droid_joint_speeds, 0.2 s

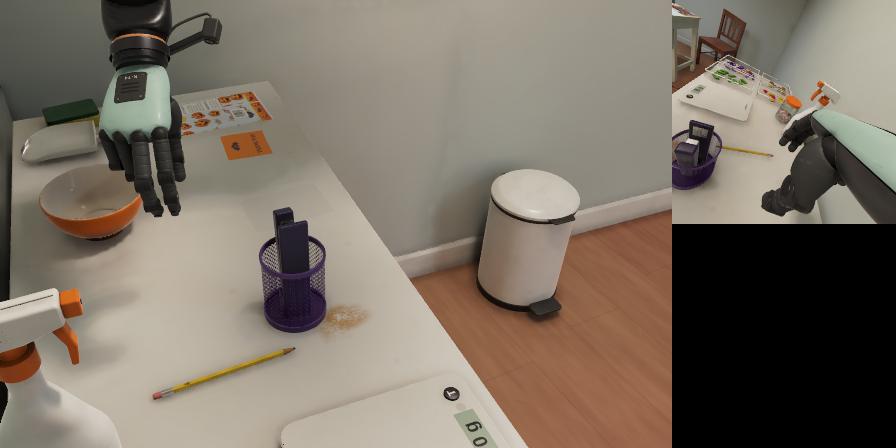R joints 93 32 58 -83 -47 10, 190 -498 1010, 13 7 -99, 95 -30 11, 66, tips 15 6 125, 24 87 126, 5 87 125, -11 40 66, -27 38 59. Torso joints 567. Base. Camera 847 -526 1430, -76 26 -60, 33 94 0

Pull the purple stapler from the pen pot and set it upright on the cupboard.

[0.13, -0.37, 0.54, 0.10, 0.19, 0.56, 0.41, 0.003, 0.033, -0.003, 0.002, -0.003, 0.000, 0.000, -0.007, -0.002, -0.001, 0.003, -0.013, -0.001, 0.000, -0.005, 0.000, 0.000, 0.000, 0.00]
